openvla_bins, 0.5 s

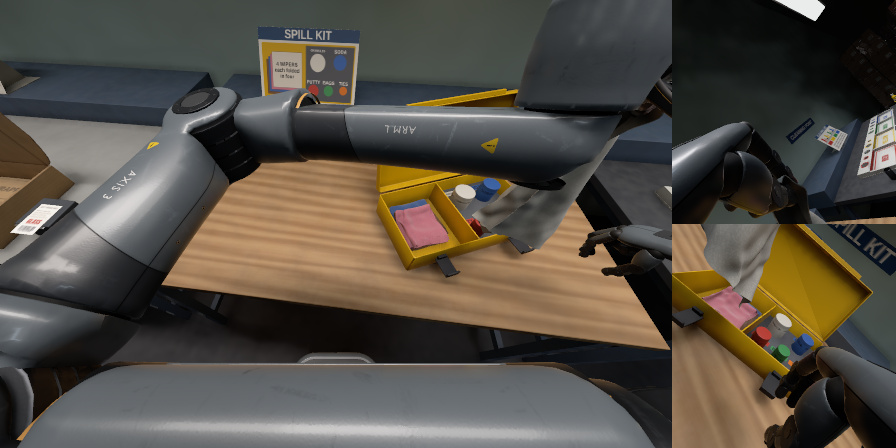R 601 84 510, 0 58 82, -31 -78 55, 31, tips 17 23 124, 26 71 125, 6 71 125, -13 40 67. L 371 -147 262, 59 16 79, -66 66 36, 0, tips 16 -38 125, 24 -51 125, 6 -51 126, -14 -43 56. Base. Head 0 55. Camera 656, 0 -57 -82

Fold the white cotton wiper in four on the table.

112 116 130 138 119 144 83 128 128 128 128 128 128 128 128 128 128 128 128 108 119 132 126 125 124 0 128 128 128 128 128 128 128 128 128 128 128 128 128 128 128 128 128
